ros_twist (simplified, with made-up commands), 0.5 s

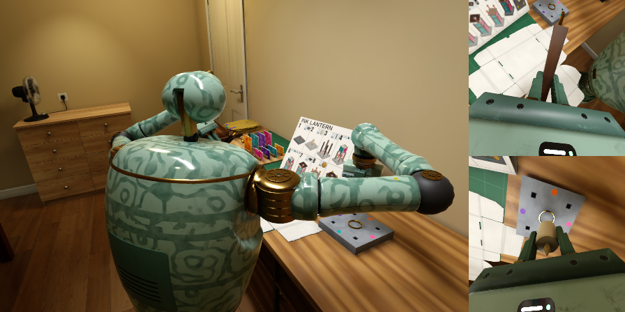R 458 -377 138, -1 1 -100, -10 -99 -1, 37. L 444 141 249, -2 -70 -71, -100 1 2, 17. Base. Camera -456 -454 660, 79 47 -39, 49 -87 -6

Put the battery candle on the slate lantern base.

right_twist: {linear: {x: -0.001, y: 0.003, z: -0.093}, angular: {x: -0.01, y: -0.01, z: 0.00}}
right_gripper: {position: 0.027}
left_twist: {linear: {x: 0.000, y: 0.000, z: 0.000}, angular: {x: 0.00, y: 0.00, z: 0.00}}
left_gripper: {position: 0.000}
cmd_vel: {linear: {x: 0.000, y: 0.001}, angular: {z: 0.000}}
